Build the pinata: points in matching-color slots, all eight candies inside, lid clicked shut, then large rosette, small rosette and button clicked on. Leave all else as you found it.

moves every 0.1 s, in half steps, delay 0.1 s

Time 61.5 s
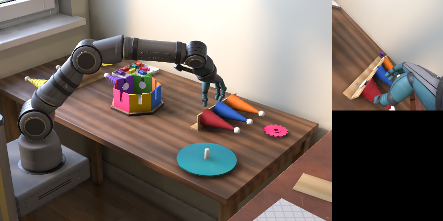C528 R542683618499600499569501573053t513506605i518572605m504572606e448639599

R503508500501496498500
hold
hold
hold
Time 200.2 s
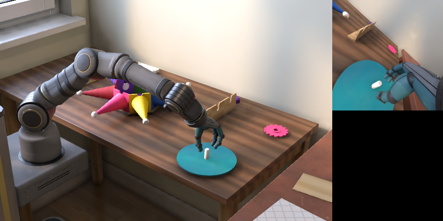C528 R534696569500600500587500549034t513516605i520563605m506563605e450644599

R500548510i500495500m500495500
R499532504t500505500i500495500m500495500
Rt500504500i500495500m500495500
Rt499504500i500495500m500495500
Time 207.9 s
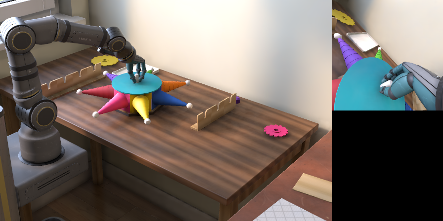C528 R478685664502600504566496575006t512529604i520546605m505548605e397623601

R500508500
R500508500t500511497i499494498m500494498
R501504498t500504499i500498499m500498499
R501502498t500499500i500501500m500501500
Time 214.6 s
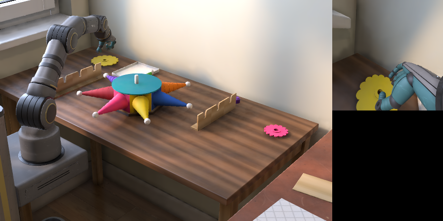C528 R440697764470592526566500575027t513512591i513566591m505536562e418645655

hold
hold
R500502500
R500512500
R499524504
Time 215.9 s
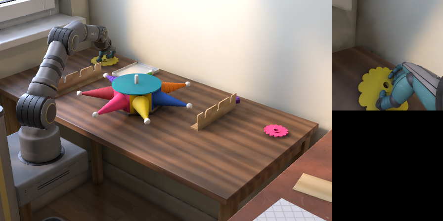C528 R439708765470592526566500575022t514515591i514563591m505536562e418647658

Ri500495500
Rt500502500i501495500
Rt500504500i499500500
Rt500505500i500501500
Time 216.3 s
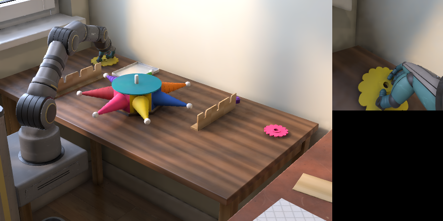C528 R439708765470592526566500575017t515517591i514557591m505536562e418647658

hold
Rt499501499i500497499
Rt499501499i501494499m500500497
hold
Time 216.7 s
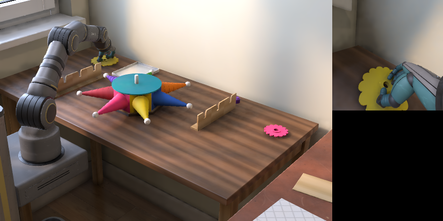C528 R439708765470592526566500575015t515520591i514558591m505536562e418647657

Rt500502499
Rm500500497
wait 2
R500498500m500500498
R500492500
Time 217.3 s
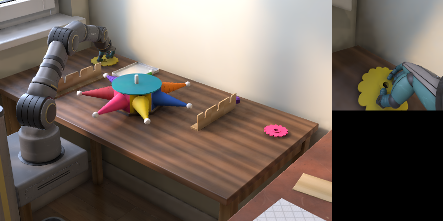C528 R439708765470592526566500575015t515520591i514557592m505537557e418647658

R501486498
R501480498t499501499i500497499
R501476498
R501474498m500500501
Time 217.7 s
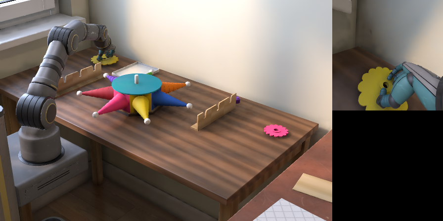C528 R439706765470592526566500575015t515520591i514557592m506537556e418647657

R500478500
hold
R502492501
hold
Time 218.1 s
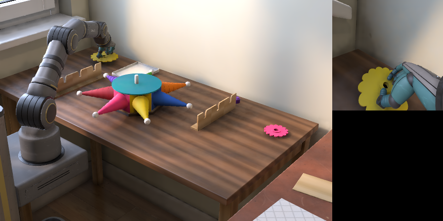C528 R439704765470592526566500575015t514519591i514557592m505537557e418646657

hold
R501498498
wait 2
R502488494
R506472489
R509442479
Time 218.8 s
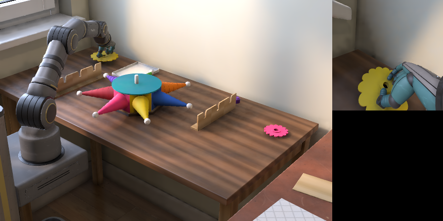C528 R439703764470592526566500575015t514519591i514557592m505537557e418646657

R514416468
R520388450
R528376431
R538384403
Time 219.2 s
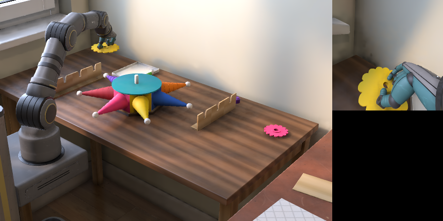C528 R441692760470592526566500575015t514519591i514557592m505537557e418641652

R548406381
R555440361
R562468349
R561488343t500502499i501496498
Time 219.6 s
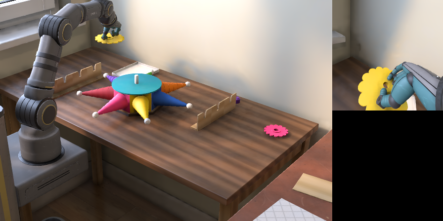C528 R449674740470592526566500575015t514519591i514557592m505537557e417630637

R564498340t500503499i501495498m500500499
R564500340
R565502341498500499500
R565502341m500501499
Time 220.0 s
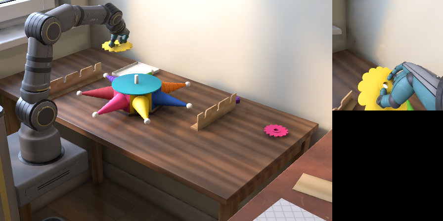C528 R458674718471592526566499575015t515520591i514557592m506537556e412624620

R565502341
R565504341
R564506343
R560510352
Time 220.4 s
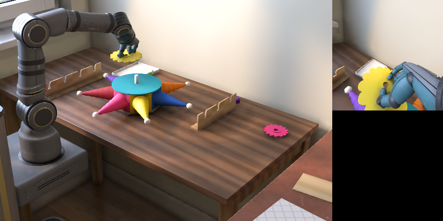C528 R469674689471592526566499575015t515520591i514557592m505537555e405622611

R553516367
R542518399
R530516427
R520512457
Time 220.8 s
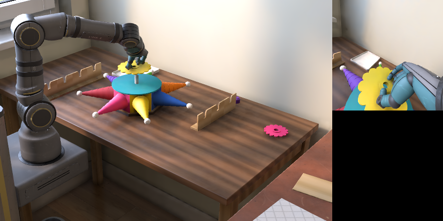C528 R477676668471592527566499575015t515520591i514557592m505537555e403622608

R511508476t499502499i500496498
Rm500500501
hold
Rt500502499i501496499m500499501
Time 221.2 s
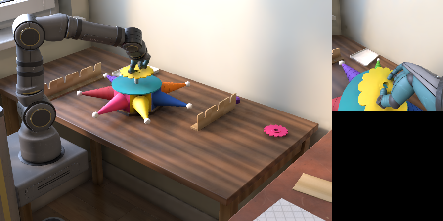C528 R479677664471592526566499575015t514520591i514557592m505538555e404622607

R502500501
hold
hold
hold
hold
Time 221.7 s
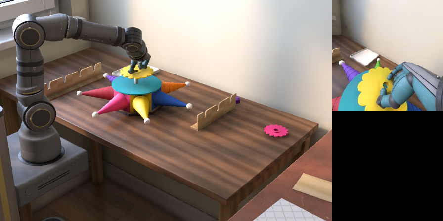C528 R479677664471592526566500575015t515520591i515557592m505537556e404622608

hold
R500502503
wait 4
R499504502
R499508504
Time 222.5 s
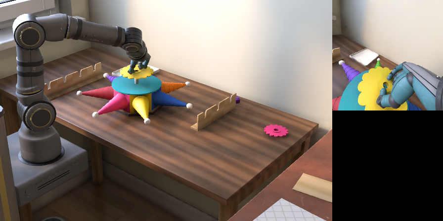C528 R479678665471592526566500575015t515520591i515557592m505537556e404622608

R499514504
R500520503
R500528500
R500534500
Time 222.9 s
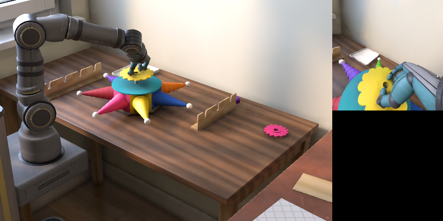C528 R478680665471592526566500575015t515520591i515557592m505537556e404622608

R500536500
R502536501
R500530500
R503524500
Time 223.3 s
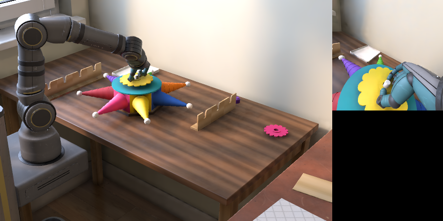C528 R478686665471592526566500575015t515520591i515557592m506537556e405622608

hold
R502508501499500502500
hold
hold
